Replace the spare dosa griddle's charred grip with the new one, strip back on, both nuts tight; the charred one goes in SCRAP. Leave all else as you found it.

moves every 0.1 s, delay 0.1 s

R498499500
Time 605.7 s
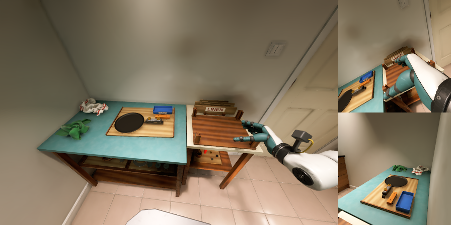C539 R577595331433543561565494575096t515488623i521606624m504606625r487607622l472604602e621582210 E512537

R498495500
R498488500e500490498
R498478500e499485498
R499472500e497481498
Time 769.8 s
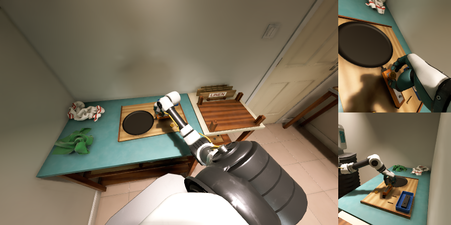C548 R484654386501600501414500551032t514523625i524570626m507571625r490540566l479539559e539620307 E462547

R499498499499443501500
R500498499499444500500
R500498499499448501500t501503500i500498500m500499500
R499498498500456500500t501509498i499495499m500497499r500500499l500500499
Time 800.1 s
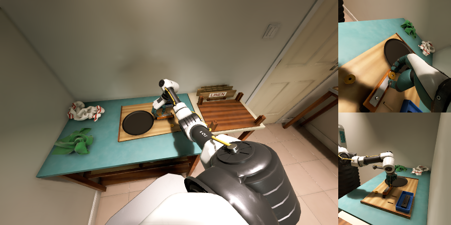C548 R484655386500600500413500450027t515526624i523568625m506568625r490540566l479539559e523602325 E462547

Rt501512498i500494499m500495499r500500497l500500498
Rt501516496i499492498m499493498r500500497l501500497
Rt501511497i499496499m500496499r500500497l501501497
Rt501512496i499497499m500497499r500500497
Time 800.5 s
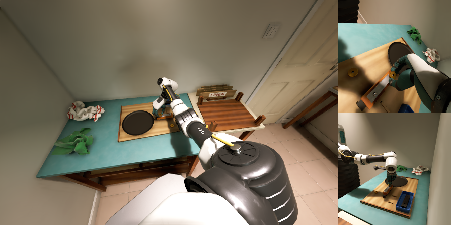C548 R484655386500600500416500445019t515529623i523563624m506563624r490540563l479539556e520600326 E462547

Rl500500498
Rt501514497i500494499m500496499r500500497l500500498
Rl500500498
Rt501515496m500496499r500501497l500501498
Rl500501498
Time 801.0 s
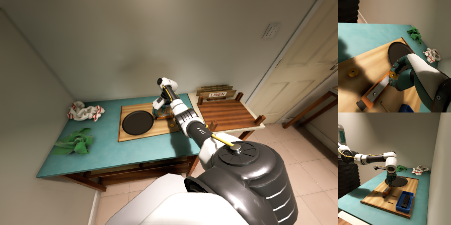C548 R484655386500600500416500445018t515529624i523562624m506562624r490540560l479540554e520600326 E462547

R498498498t502518494i499494498m500495498r500501498
R498498498500510500500t503528489i498488496m499490496r500501499l500501499
R498498498500523500500t504533486i498485495m499487495
R499498498501539500500t504534485i497484494m499487494r499501499
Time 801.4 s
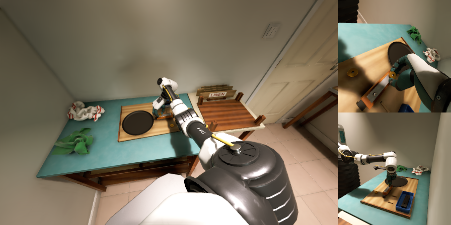C548 R484655386500600500415500448017t515530624i524562625m506561624r490541557l478541552e521601325 E462547

R499498498501549500500t505534485i497484494
R498498498501556501500t505534485r500501499l500500499
R498498499500559501500m500487494r500501499
R498498499500555501500
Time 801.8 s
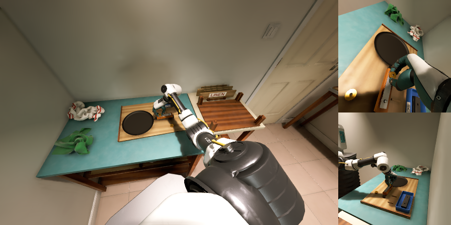C548 R484655386501600500401501512015t514530624i524561625m506561624r490542556l478542551e538617311 E462547

R498498499501546501500
R498498499501532501500
R498497499501517500500
Rt509534485
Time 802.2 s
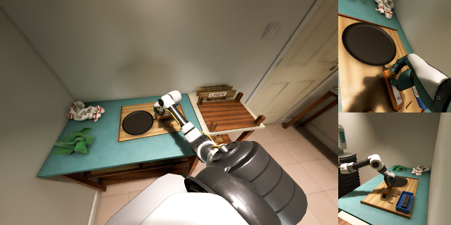C548 R484655386500600500420500560015t512530624i524560624m506561624r490543556l478542551e539622303 E462547

hold
hold
R499498499500510500500
R499498499500520500500t510535484
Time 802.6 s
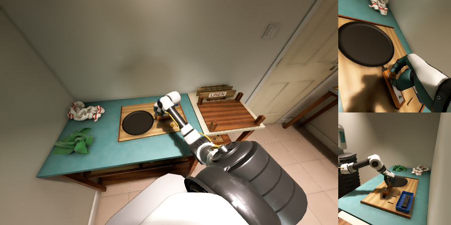C548 R484655386500600500423500564015t512530624i524560624m507561624r490543556l478542551e537623302 E462547

R499498499500532500500
R499498499501538500500
R499498499501537500500
R499498499501530500500
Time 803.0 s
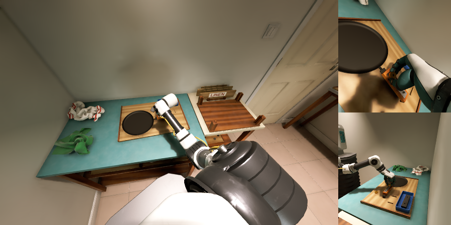C548 R484655386500600500455500589015t513531624i524561625m507561624r490543556l478542551e530627296 E462547

R499498499500518500500
Rt511534484m499485493
hold
R499498499500501500500
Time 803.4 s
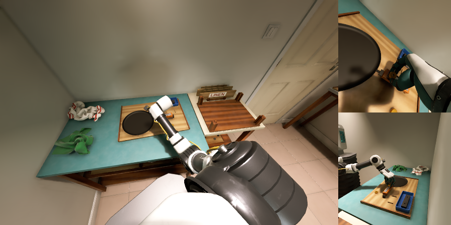C548 R484655386500600500474500597015t512531623i524560624m507562624r490543556l478542551e526627294 E462547

hold
hold
R499498499500513500500t512534484i497484493
R499498499500526500500
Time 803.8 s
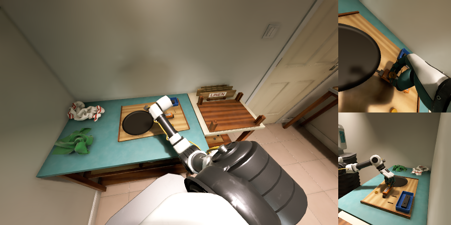C548 R484655386500600500475500597015t513531623i524561625m507562624r490543556l478542551e525627294 E462547

R499498499500534499500
R499498499500533499500
R499498499501522500500
R499497499501511500500
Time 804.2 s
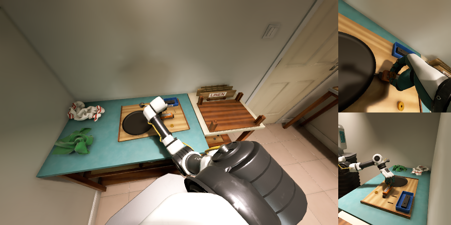C548 R484655386500600500515500599015t514531623i524560624m507562624r490543556l478542551e516627293 E462547

hold
Rt513534484i497484494m498483492
hold
R500498499500505500500
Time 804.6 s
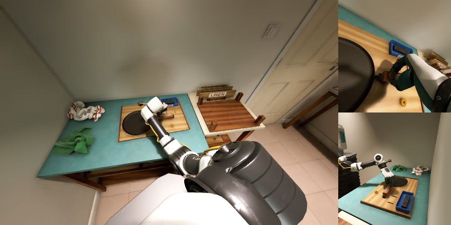C548 R484655386500600500519500598015t513531623i524560624m506562624r490543556l478542551e515627293 E462547

R500498499500512500500
R499498500500515500500t513534484m501485493
R499498500
hold
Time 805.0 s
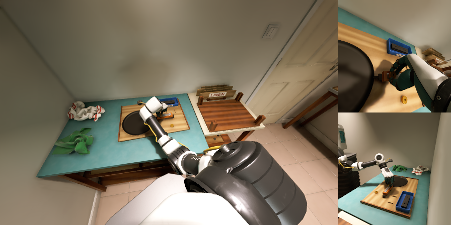C548 R484655386500600500530500595014t514531623i525561625m505561624r490543556l478542551e513626293 E462547

Rt513533485m500486493
Rt513532486
R499498499500500500500t510524491i496487495m499490495
R499498499500495500500t504509498i498496499m500496499
R499498499500490500500t500499500i500501500m500501500
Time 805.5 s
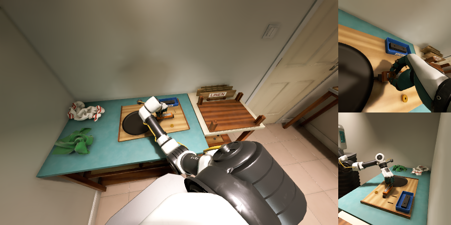C548 R485655386500600500532500595015t514531624i525561625m505561624r490543556l478542551e512626293 E462547

R499498499500487500500t500497500i501503500m501503500
R500498499500487500500t500496500i501505500m500505500
R500498499500491500500t501493500i500508500m500508500r500500503l501499504
Ri499507500r500499504l500499503
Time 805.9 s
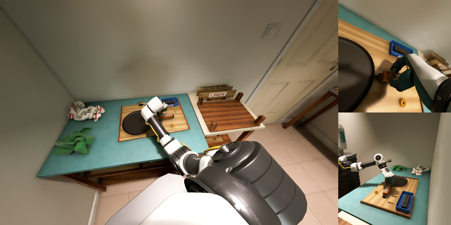C548 R484655387500600500516500599023t514527624i526565625m506566625r490543556l478542551e515626293 E462547

R500499499500499500500t501497500i498504500m500503500r500498507l501498506
Rr500499504l500499503
Rr500501503
R500498498r500500502l500500502
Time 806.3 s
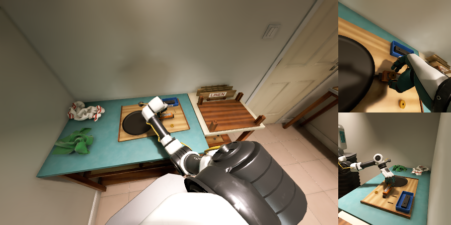C548 R485655387500600500514500599033t514523624i524571625m506570625r490542563l478540556e517627293 E462547

Rr500500502
R500495498500497500500m500500501
R500492499500494500500r500499501l501500502
R500488499500490500500r500499501
R501485499500487500500t501498501i500502501m500502500
